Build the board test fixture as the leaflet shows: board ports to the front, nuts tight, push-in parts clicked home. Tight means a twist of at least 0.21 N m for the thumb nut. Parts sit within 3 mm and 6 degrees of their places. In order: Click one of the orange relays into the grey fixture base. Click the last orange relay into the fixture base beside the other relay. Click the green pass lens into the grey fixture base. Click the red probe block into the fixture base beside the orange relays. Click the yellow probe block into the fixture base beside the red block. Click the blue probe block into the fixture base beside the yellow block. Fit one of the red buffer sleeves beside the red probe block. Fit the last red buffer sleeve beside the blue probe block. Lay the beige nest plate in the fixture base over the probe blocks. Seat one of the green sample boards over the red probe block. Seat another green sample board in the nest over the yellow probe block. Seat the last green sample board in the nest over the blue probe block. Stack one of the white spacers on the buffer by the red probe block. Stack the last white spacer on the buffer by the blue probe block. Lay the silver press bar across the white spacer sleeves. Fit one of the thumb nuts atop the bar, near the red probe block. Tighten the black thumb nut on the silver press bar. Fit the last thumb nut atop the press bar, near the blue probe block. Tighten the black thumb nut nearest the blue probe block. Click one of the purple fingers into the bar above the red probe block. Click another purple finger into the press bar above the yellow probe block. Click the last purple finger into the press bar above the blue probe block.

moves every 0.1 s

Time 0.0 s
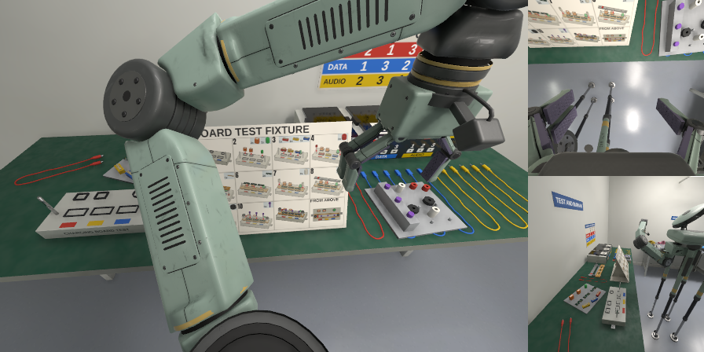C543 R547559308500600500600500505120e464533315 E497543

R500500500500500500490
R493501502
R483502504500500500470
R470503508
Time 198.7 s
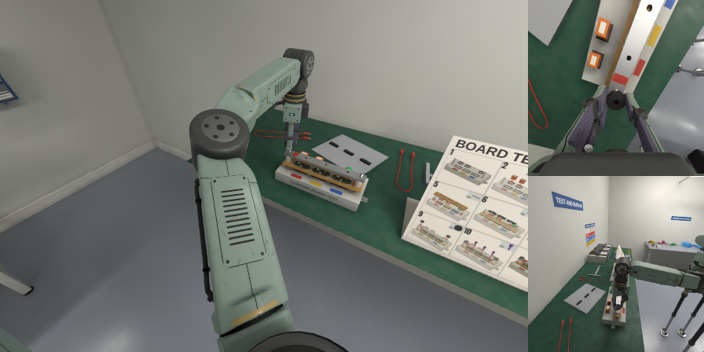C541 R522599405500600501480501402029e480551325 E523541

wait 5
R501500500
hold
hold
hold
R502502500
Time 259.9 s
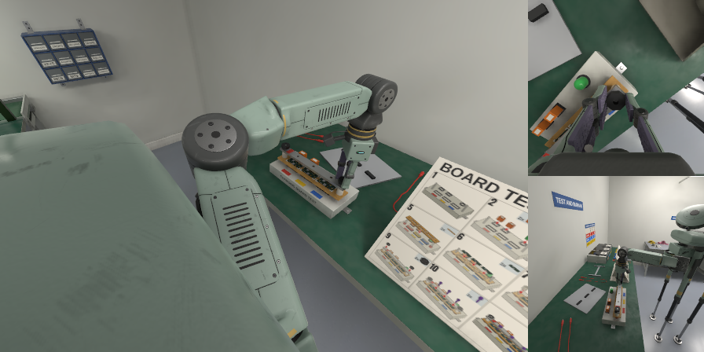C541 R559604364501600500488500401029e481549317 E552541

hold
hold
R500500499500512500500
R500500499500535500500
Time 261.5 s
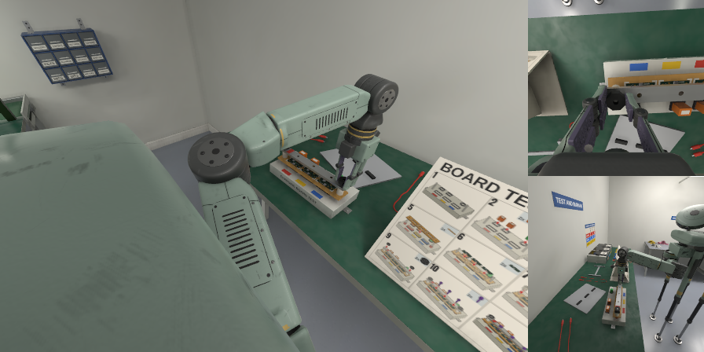C541 R558604364499600500450500587029e481560321 E552541

R502500499500559499500e500503501
R503500499499558499500e500496499
R503500499499558499500
R502500498499558499500
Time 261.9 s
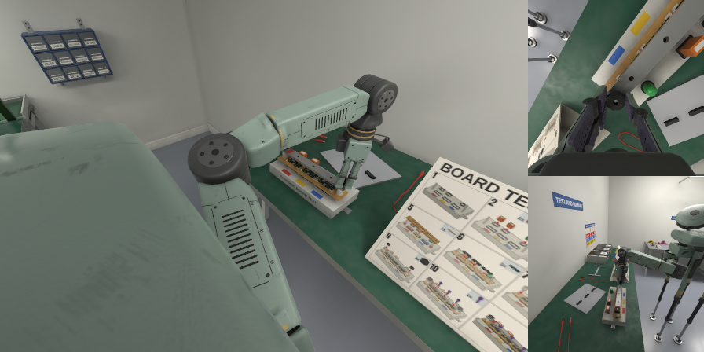C541 R558604364500600500532500595029e481560321 E552541

R502500498499558499500e500501500
R502500498499558499500e499495498
R502500498499557499500
R502500497499557499500
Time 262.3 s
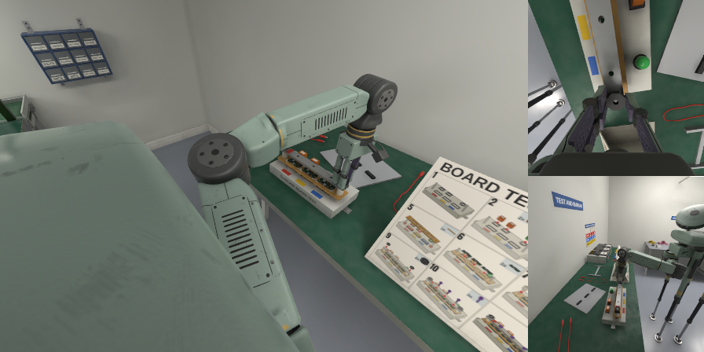C541 R558604364500600500592500540029e481560321 E552541

R502500497499557499500e501498500
R501500497499557500500e501494499
R501500497499558499500
R501500497499558500500
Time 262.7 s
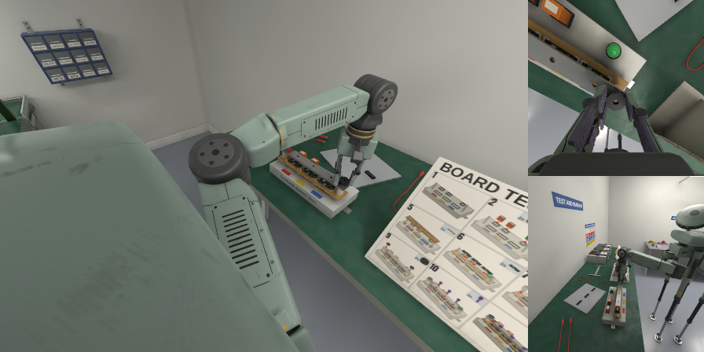C541 R559604364500600500591500459029e481560321 E552541

R501500497499547500500
R500500498499528500500
R500500498499513500510
R500500498499504500509
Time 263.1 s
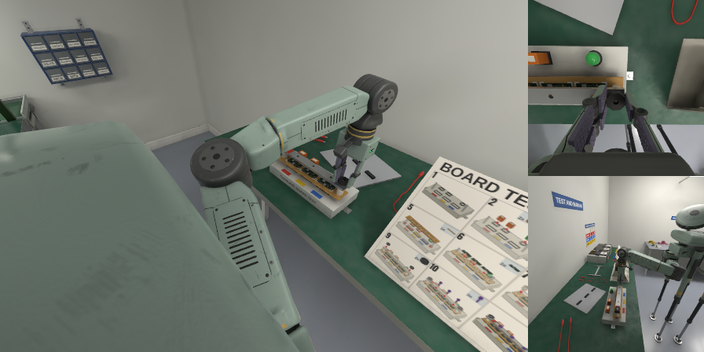C541 R559604364500600500562500422029e481563321 E552541

hold
hold
R500500500500487500500
R500500500500465500500
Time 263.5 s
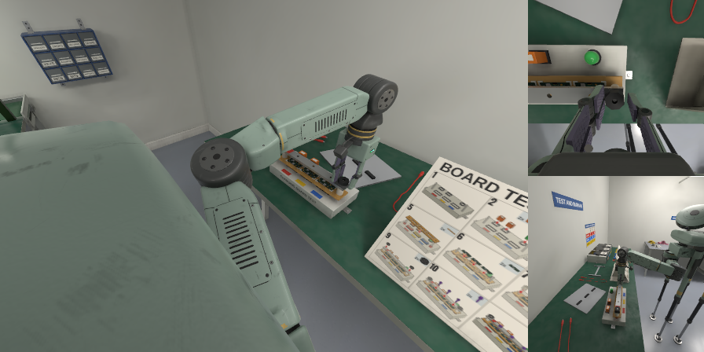C541 R559604364500600499567499426038e481562321 E552541

R500500500500449500500
R500500500500444500500
R500500500500443500500
R500500500499443500500
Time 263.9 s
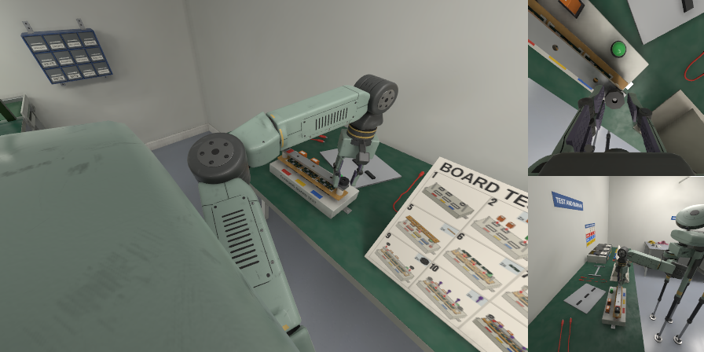C541 R559605363501600500600499494038e481559320 E552541

R499500500499442500500e500486496
R500500500500443500500
R500499500500443501500
R500500500500444500500
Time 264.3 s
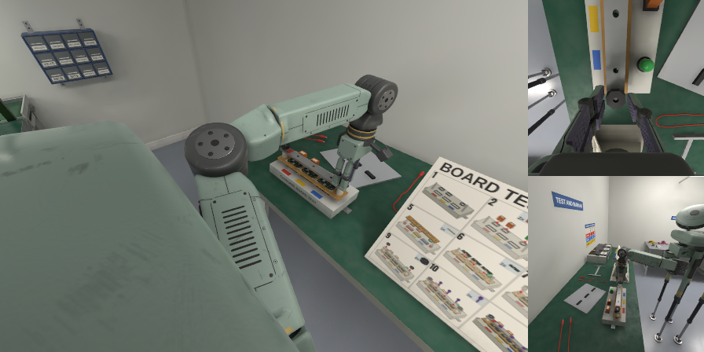C541 R559605363500600499571500570038e481553319 E552541

R500500501500443500500
R500500500500442500500
R500499500500443500500e500498499
R500500500499443500500
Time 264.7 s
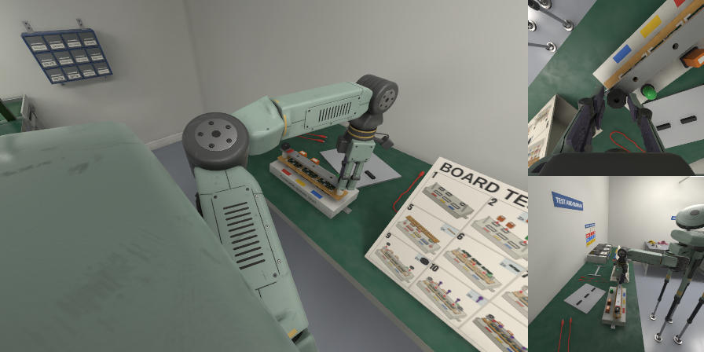C541 R559604364500600500496500600038e481549317 E552541

R500500500499442500500e500501500
R500500500500443500500e500502501
R500500500500444501500
R500500500500443501500e500501501
